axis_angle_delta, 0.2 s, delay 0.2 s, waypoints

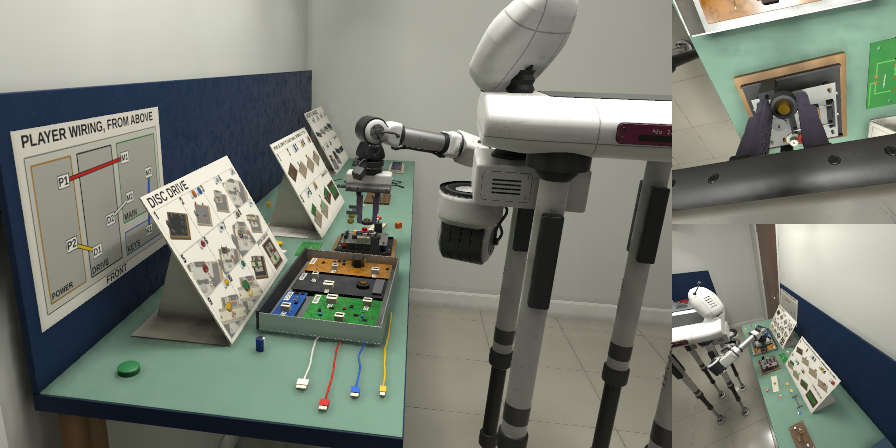R 483 -172 929, 0 1 -100, 100 8 1, 27. Base. Camera 285 1098 1312, 20 -93 -30, -97 -22 2

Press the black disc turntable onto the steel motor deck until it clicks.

position: -1.6 -6.4 -2.8; rotation: -0.52 0.39 -0.76 1.1; gripper: 0.0
base: 0.0 0.0 0.0
